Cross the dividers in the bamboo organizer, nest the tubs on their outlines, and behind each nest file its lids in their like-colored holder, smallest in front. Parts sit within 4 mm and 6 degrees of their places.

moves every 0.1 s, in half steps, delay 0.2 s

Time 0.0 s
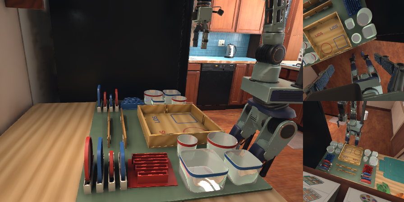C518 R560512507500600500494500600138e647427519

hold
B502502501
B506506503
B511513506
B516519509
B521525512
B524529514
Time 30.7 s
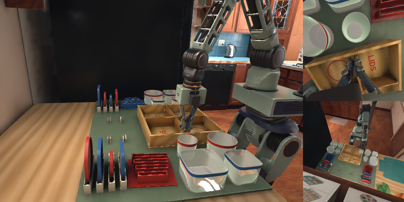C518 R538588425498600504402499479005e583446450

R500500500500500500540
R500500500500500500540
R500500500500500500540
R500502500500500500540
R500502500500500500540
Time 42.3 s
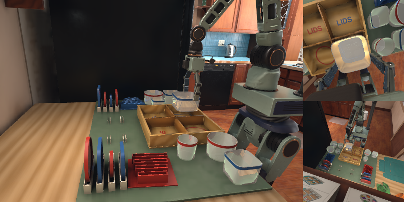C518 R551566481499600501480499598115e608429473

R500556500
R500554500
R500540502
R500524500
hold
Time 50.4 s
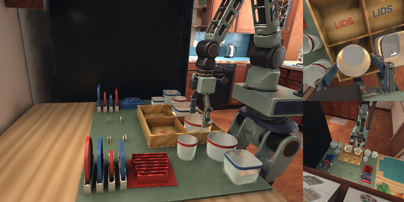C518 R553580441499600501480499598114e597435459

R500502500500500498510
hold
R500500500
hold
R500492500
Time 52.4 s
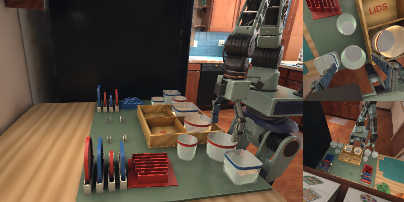C518 R566574404499600501481499598125e605437446

hold
R498500500
hold
hold
hold
R500500500500500500488
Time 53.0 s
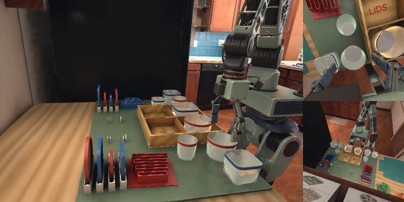C518 R566574404499600500481499598125e604437446

hold
hold
hold
R500506500
R502518500
R502526500498500498500
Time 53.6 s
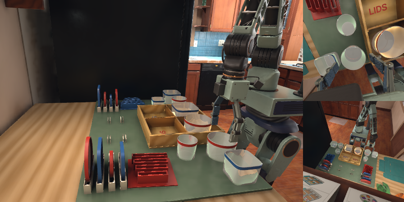C518 R566574404499600500481499598113e604437445

R500526500
R500518500500500500500
R502510500
hold
hold
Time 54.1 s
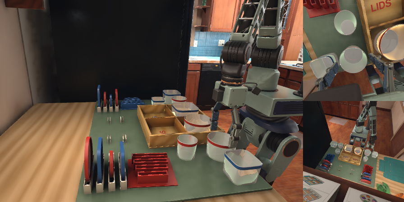C518 R566580404500600500480500598113e601439443

R500498500500500500481
hold
hold
hold
R500498500
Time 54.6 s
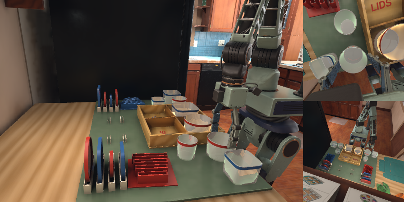C518 R566580404500600500480500598098e601439443

R498482500
R498462502500500500496
R496438514
R492424527
R483428550
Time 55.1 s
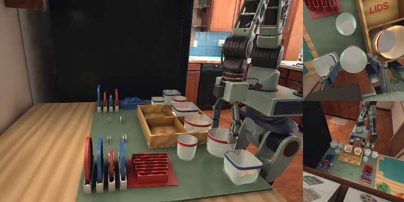C518 R565572405499600500480500598097e605435448

R474442571
R468462590
R466480600
R464492600
R468500588
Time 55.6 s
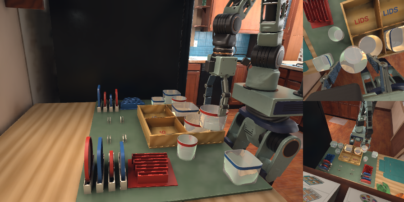C518 R558558425500600499480501598096e613429463

R477508567
R484510542
R493508519
hold
hold
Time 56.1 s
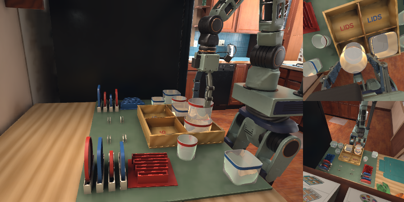C518 R553559441500600500480500598096e612429467

hold
hold
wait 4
R502516498
R502536498
R500552500
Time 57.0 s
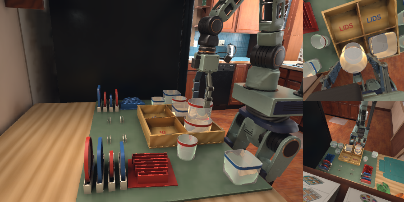C518 R553562441500600500480500598096e612429466

R500556500
R500552500
R500544500
R500530500
R500518500e490506486
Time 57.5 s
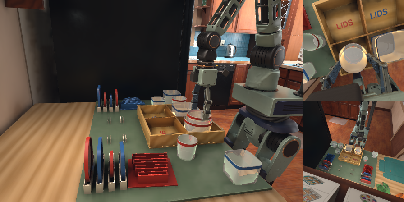C518 R553575441500600501481499598096e601433460

R500508500
hold
hold
R500502500500500500511
hold
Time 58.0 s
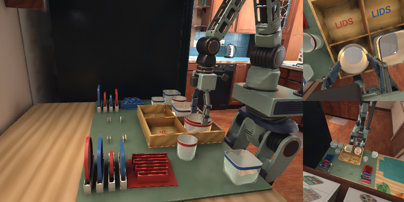C518 R553577441499600500480500598097e600434459

hold
hold
R500492502
R499480506
R497476522
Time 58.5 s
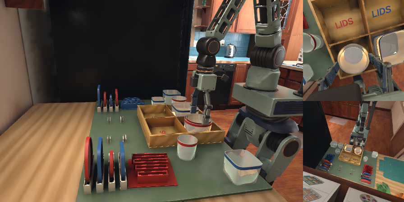C518 R553577441499600500480500598108e600434459

R494482548
R489490577
R485494599
R483496613
R484498617
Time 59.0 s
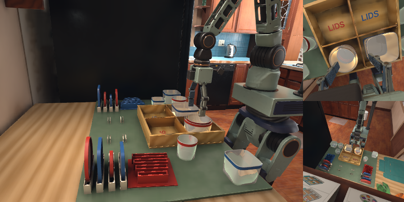C518 R550572460499600500480500598108e603432467

R484500617
R482500617
R482500619
R482500619
R485502613
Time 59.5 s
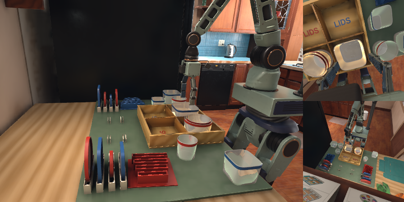C518 R546572493500600499480501598108e599432477

R485504607
R488504591
R492506561
R493504535
R496502514
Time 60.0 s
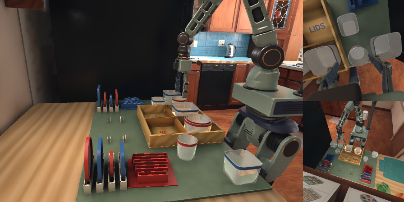C518 R543573515500600499480500598108e593436487

R500500502
hold
hold
R500512502500500500489
R500524502
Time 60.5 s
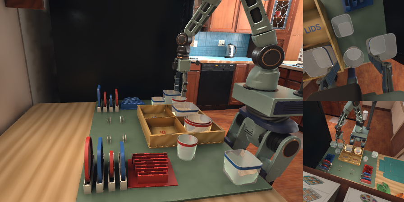C518 R543574517499600500480499598108e592436487

R500528502
R500524500
hold
R502504500
R500500500
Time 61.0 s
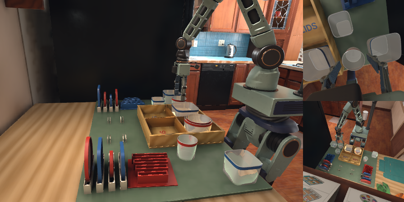C518 R543579518500600500480500598097e588439489

hold
hold
R500500500
R500500500500500500481
hold
hold
